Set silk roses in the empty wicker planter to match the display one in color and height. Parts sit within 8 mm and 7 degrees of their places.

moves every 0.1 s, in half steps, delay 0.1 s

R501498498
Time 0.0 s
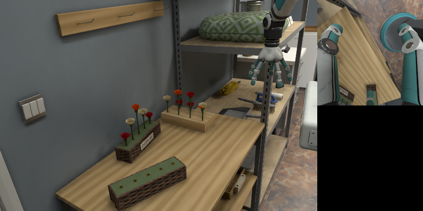C524 R623601529500600500450500413158t500410647i585472647m553573647r447573647l415472647e630471453

R490496500500502500500t500504500i496501500m498497500r502497500l504501500
R476492502500504500500t500507500i493502500m496494500r504494500l507502500
R454486505500508500500t500510500i491503500m494492500r506492500l509503500
R430480510500514500500t500510500i491503500m494492500r506492500l509503500
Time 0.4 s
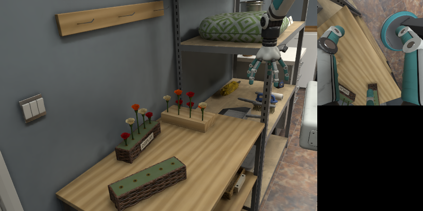C524 R619600529500600499448500414152t500416647i580474647m549568647r451568647l420474647e629471453

R410476513500518500500t500508500i490503500m494492500r506492500l510503500
R402474514500522500500t500506500i490503500m494492500r506492500l510503500
R401474516502526501500t500505500i490504500m494491500r506491500l510504500
R401474516500526503500t500506500i490504500m494491500r506491500l510504500
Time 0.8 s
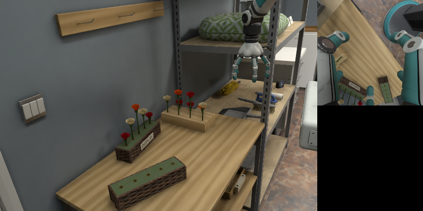C524 R599595533501600500436500423128t500426647i568478647m542558647r458558647l432478647e623472454

R400472513500528503500t500507500i490504500m494491500r506491500l510504500
R400472513500528500500t500507500i490503500m493491500r507491500l510503500
R402472514500528500500t500508500i489503500m493491500r507491500l511503500
R401474516500528503500t500508500i489503500m493491500r507491500l511503500
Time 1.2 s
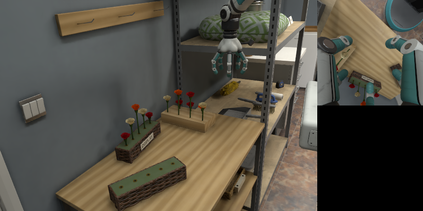C524 R576589537501600500421501439105t500435647i556482647m534547647r466547647l444482647e615474457

R401474516500528503500t500509500i489504500m493491500r507491500l511504500
R402472514502526501500t500508500i489504500m493491500r507491500l511504500
R406472512502522501500t500509500i489504500m494491500r506491500l511504500
R413474513499518502500t500510500i494502500m497495500r503495500l506502500
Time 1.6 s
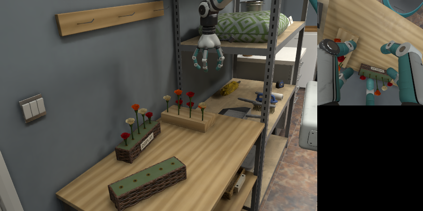C524 R554584540501600500410501456080t500445647i543486647m526536647r474536647l457486647e606480461

R429480512499514502500t500511500i496501500m497496500r503496500l504501500
R451486509502510501500t500511500
R475490504t500506500
R493494500t500502499i497501499m499498499r501498499l503501499
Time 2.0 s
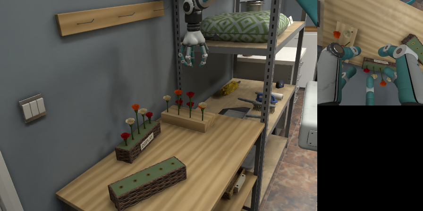C524 R540580543501600500406501465063t500459647i537488647m523532647r477531647l463488647e598485465

Rt500502500i499500500m500500499r500500499l501500500
hold
Ri501500500m501501500r499501500l499500500
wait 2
R504498498
hold
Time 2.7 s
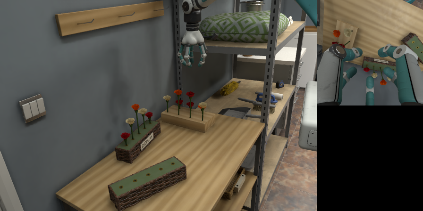C524 R539580543500600500406500465061t500462647i537488647m523531646r477531646l463488647e598486465

R502496497
hold
hold
B500499500
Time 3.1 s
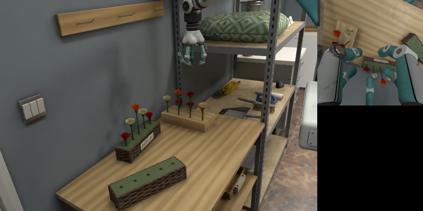C524 R539579543500600500406500465061t500462647i537488647m523531646r477531646l463488647e598486465

B501492500
B503479500
B505466500
B507455500
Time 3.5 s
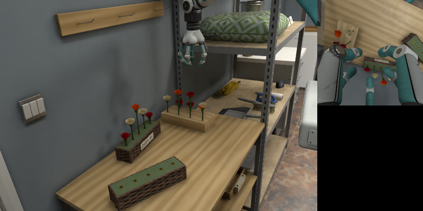C524 R540579545500600501406501465061t500462647i537488647m523531646r477531646l463488647e600486468

B508446500
B508441500
B508441500
B508443500
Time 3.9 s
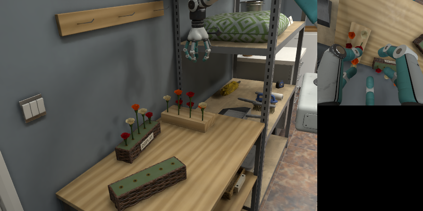C524 R549580568500600500406500465061t500462647i537488647m523531646r477531646l463488647e608486490

B508448500
B507456500
R501498496 B505467500
B503480500
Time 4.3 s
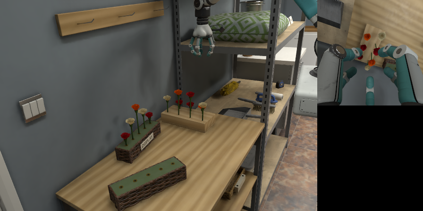C524 R558580590500600500406500465061t500462647i537488647m523531646r477531646l463488647e616486512

hold
hold
hold
hold
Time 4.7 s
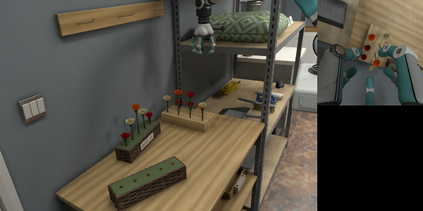C524 R560579594500600500406500465061t500462647i537488647m523531646r477531646l463488647e618485516

hold
hold
hold
hold
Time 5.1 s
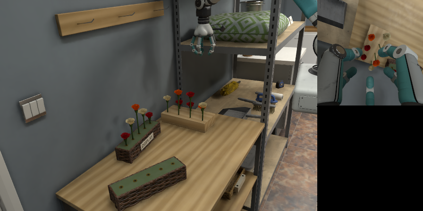C524 R560580595500600500406500465061t500462647i537488647m523531646r477531646l463488647e618486516

hold
R501502498
R503516500e499518502
R503532500e499536502
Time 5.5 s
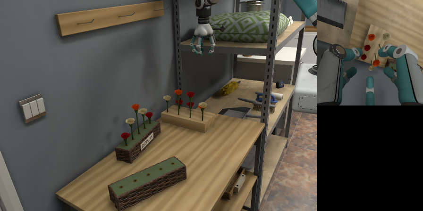C524 R560580595500600500406500465061t500462647i537488647m523531646r477531646l463488647e618486517

R501542498e499544502
R501546498e498544503
R502546497e499542502
R504538498e499542502
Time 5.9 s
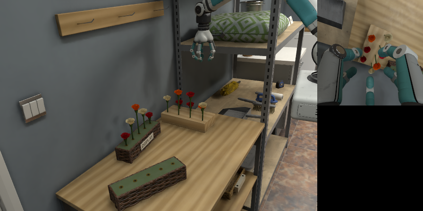C524 R560589595500600500406500465061t500462647i537488647m523531646r477531646l463488647e618494517

R503536500e500542500
R501538498e499542502
R501538498e499542502
R501536498e499542502
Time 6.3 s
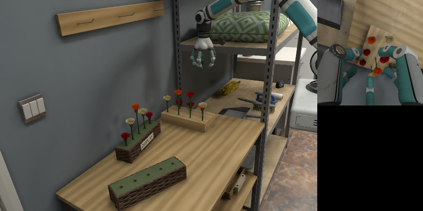C524 R560598595500600500406500465061t500462647i537488647m523531646r477531646l463488647e618503517

R503526500e501540498
R501510498e501524498
hold
hold
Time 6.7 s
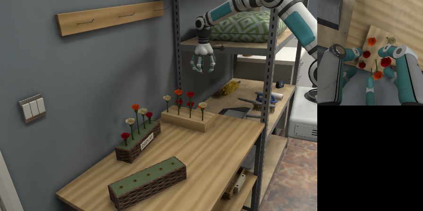C524 R560604595500600500406500465061t500462647i537488647m523531646r477531646l463488647e618511516

R503502500
hold
hold
R502506507
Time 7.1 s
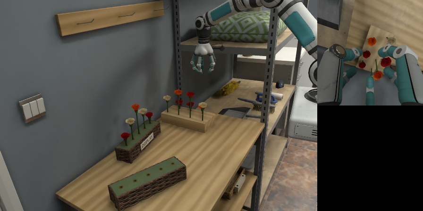C524 R560604595500600500406500465061t500462647i537488647m523531646r477531646l463488647e618511517

R504518518500502503500
R504534538499504504500
R505548554498504506500
R502564561500506507500
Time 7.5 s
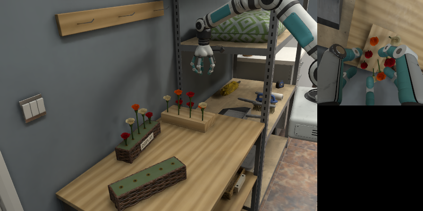C524 R560609599499600500406499466061t500462647i537488647m523531646r477531646l463488647e617514520

R496574559500506510500
R485580544500508513500
R472584527502508511500
R460584503502508511500
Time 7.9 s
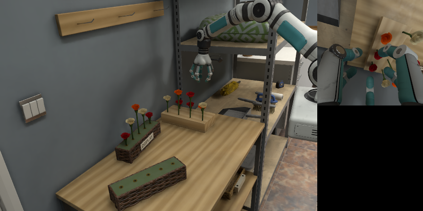C524 R558625612492600499405492471061t500462647i537488647m523531646r477531646l463488647e615527531

R450580483502508511500
R447570471502508511500
R449560465501506508500
R463544470501504506500
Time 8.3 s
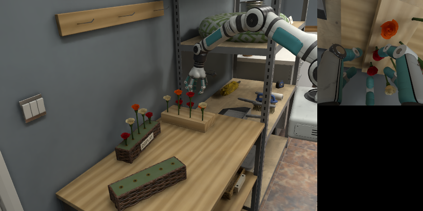C524 R547643610484599500404485477061t500462647i537488647m523531646r477531646l463488647e609536534

R474528478
R487512488500502503500
hold
hold
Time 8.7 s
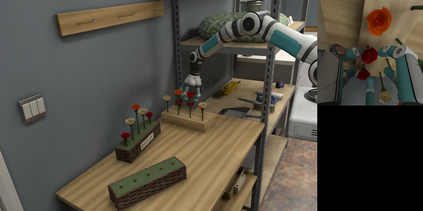C524 R541650605482598501404482479061t500462647i537488647m523531646r477531646l463488647e606538533

R504506498
R506518499
R504530501
R503536500t500503499i498500500m499499500r501499500l502500500
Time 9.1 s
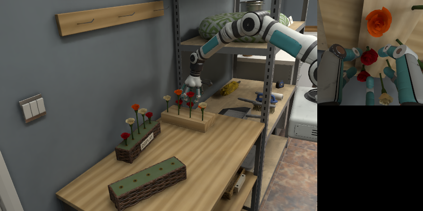C524 R541652605481598501404482479061t500462647i537488647m523531646r477531646l463488647e606539534

R503530500t500506499i495501500m497497500r503497500l505501500
R503520500t500509500i492502500m495494500r505494500l508502500
R501510498t500511500i490503500m494492500r506492500l510503500
Rt500504500i493502500m494491500r506491500l507502500
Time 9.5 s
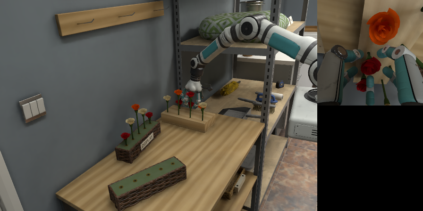C524 R541659605481598501404482479053t500467646i533489647m520529646r479529646l467489647e605543535

Rt500504500i495502500m498496500r503496500l505502500
Rt500502499i498501499m499499499r501499499l502501499
R503496500t500506498i494503497m497496497r503496497l507503497
R503484500t500507497i492503496m495494496r504494496l508503496
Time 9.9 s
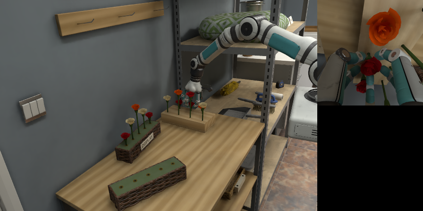C524 R541660605481598501404482479043t500472647i527491647m518524647r483524647l472491647e605543535

R501468498r504493497
R501444498
R502426497t500505498m496494498l507502497
R507408498
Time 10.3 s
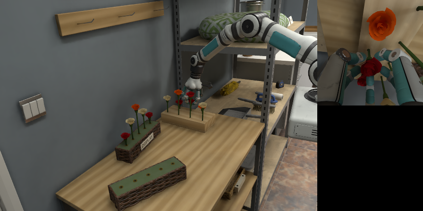C524 R541653605481598501404482479041t500473646i526491646m517524646r483524646l473491646e606539534

R514398498
R518396499
R520396497
R521396496
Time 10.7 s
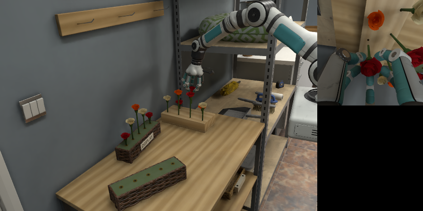C524 R544632605481598501404482479041t500473646i526491646m517524646r483524646l473491646e610528529

R521398488
R517408470
R511424451
R504450428
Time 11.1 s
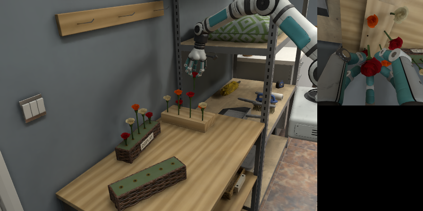C524 R548610602481598501404482479041t500473646i526491646m517524646r483524646l473491646e616516522

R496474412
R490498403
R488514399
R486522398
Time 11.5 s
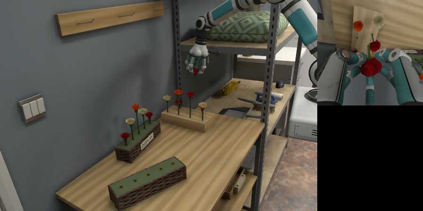C524 R547604584481598501404482479041t500473646i526491646m517524646r483524646l473491646e620506510

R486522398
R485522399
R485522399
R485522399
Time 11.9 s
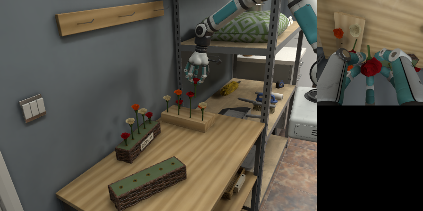C524 R543609562481598502404482479041t500473646i526491646m517524646r483524646l473491646e621500499

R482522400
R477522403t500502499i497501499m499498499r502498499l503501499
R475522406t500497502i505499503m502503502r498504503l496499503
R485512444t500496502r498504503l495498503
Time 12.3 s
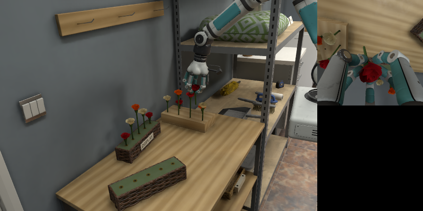C524 R539615539481598502404482479029t500478644i520493644m513518644r487518644l480493644e621497491

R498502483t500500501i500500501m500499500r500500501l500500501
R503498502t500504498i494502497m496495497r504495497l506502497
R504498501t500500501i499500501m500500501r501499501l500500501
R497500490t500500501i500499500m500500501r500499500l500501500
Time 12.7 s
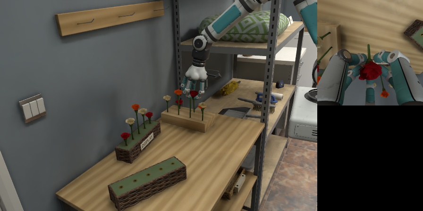C524 R536617532481598501404482479031t500477646i521493645m514519645r486519645l479493645e621497489

R491506478t500503499i496501498m498497499r502497498l504501498
R481512458t500504498i496501498m498496498r503496498l505502498
R473518440502500501500t500501499i498501499m499498499r501498499l502501499
R465522427i501500501m501501501r499501501l499500501
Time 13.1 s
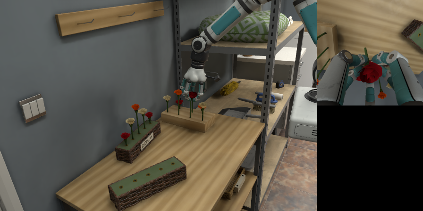C524 R534618527481598501404482479025t500480645i519494644m512516644r488516644l481494644e619497487

R461526419t500498501i502499501m501502501l498499501
R461526416t500497501i505499502m502503502r497504502l495498502
R461526416502500501500t500497502i504499502m502503502r498503502
R461526416t500498501
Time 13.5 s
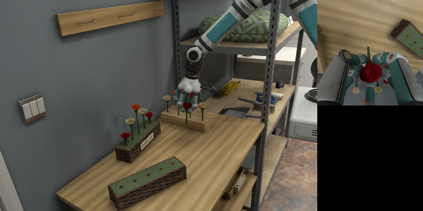C524 R525624509481598502404482479028t500478646i520493645m513518645r487517645l480494645e613499483

R459526415
R461526416
R461526416500500503500
R463524420
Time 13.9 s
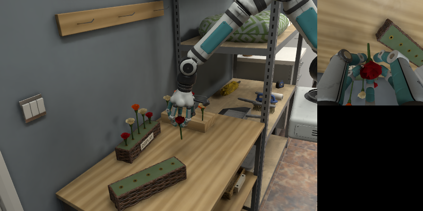C524 R515630490481598503404482479033t500476647i523493647m514520647r486519647l477493646e605503477

R466522425
R473516442
R481510461
R493504480
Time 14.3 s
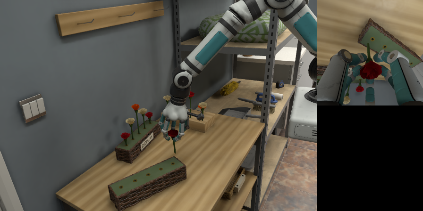C524 R506636473481598504404482479033t500476647i523493647m515520647r486519647l477493646e597509470

hold
hold
hold
hold
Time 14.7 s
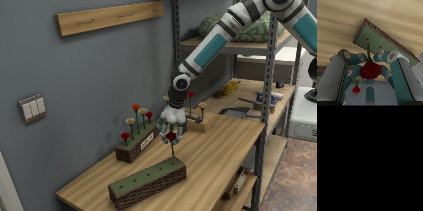C524 R506637471480598504404482479033t500476647i523493647m515520647r486519647l477492646e596509469

hold
R503498502
hold
R503496502
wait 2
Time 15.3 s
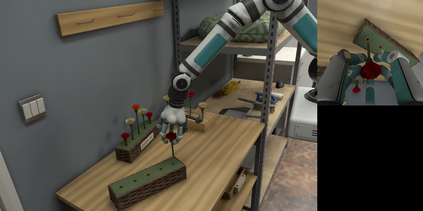C524 R506637472480598504404481479033t500476647i523493647m515520647r486519647l477492646e596509469

R506512499
R507524498
R506526499
R503520500
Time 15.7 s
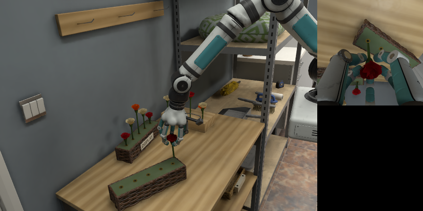C524 R506639471480598504404482479033t500476647i523493647m515520647r486519647l477492646e595510469

R502514501
R498510503
R498510503
R498510503
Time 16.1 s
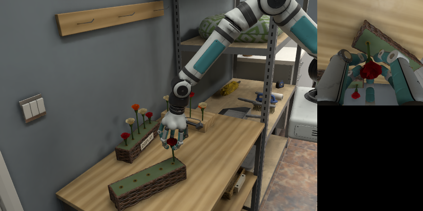C524 R506643471480598504404481479033t500476647i523493647m515520647r486519647l477492646e593512469

R498508503
R498506503
R498506503
R499508504
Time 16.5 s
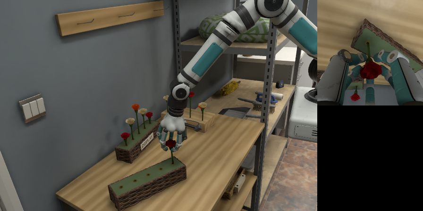C524 R505646472480598504404482479033t500476647i523493647m515520647r486519647l477492646e591514469

R500510503
R502510501
R506514499500500503500
R510518500501500506500
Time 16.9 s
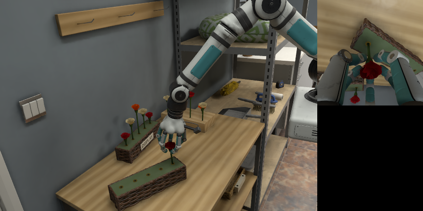C524 R504648472480598504404481479033t500476647i523493647m515520647r486519647l477492646e590515470

R510522500500500507500
R510526500500500507500
R507524500
R506516502500500503500
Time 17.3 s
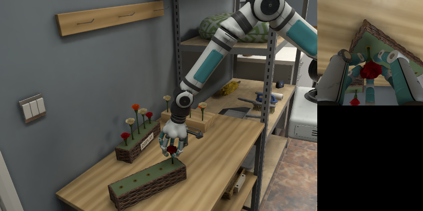C524 R505654472476597504405477479033t500476647i523493647m515520647r486519647l477492646e589517470

R504506501
hold
hold
R502498501
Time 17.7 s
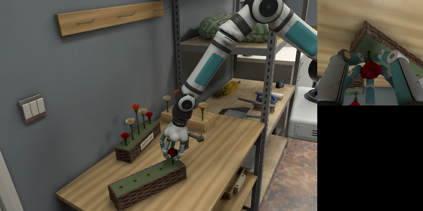C524 R506656472475597504405476479033t500476647i523493647m515520647r486519647l477492646e588517469

Rt500498500i502499500m501501500r499502500l498499500
R502498501498500499500t500495500i505498500m503504500r497504500l495498500
R504498501498500496500t500492500i508497500m505507500r495507500l492497500
R504498501499500494500t500490500i510497500m506509500r494509500l490497500
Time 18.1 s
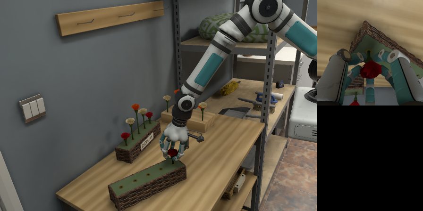C524 R506656472475597504405477479036t500474647i525492647m515521647r485521647l475492646e588518470

R503498500499500492500t500489500i511496500m507509500r493509500l489497500
R502498501499500492500t500489500i511496500m507510500r493510500l489497500
R502496501500500490500t500492500i509497500l492497500
R502496501498500489500
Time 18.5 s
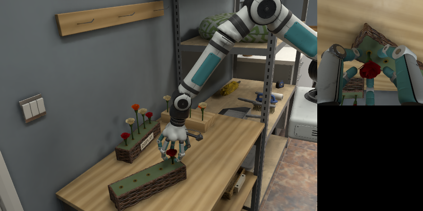C524 R506657472481598503404482479062t500461647i537488647m523531647r477531647l463488646e586519470

R502498501497500488500
R503498502498500486500
R503498500498500486500
R503498500498500486500
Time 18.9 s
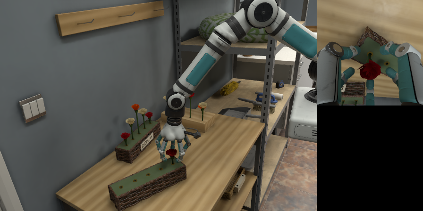C524 R506656472491600502403491479072t500456647i542486647m526535647r474535647l459486646e584521470

R503496500498500486500
R502482501499500492500
R502468501
R504458501
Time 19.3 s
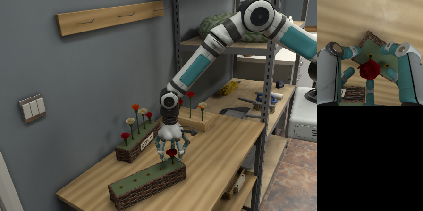C524 R506655472500600500402500479072t500456647i542486647m526536647r474535647l459486646e583524471

R504454501
R502458501
R502466501
R503478500
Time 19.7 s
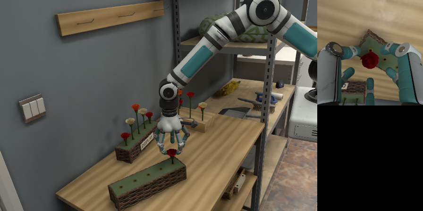C524 R506646472500600500402500479072t500456647i542486647m526536647r474535647l459486646e586519471

hold
hold
hold
R504496518t500504500i497501500m498497500r502497500l502501500
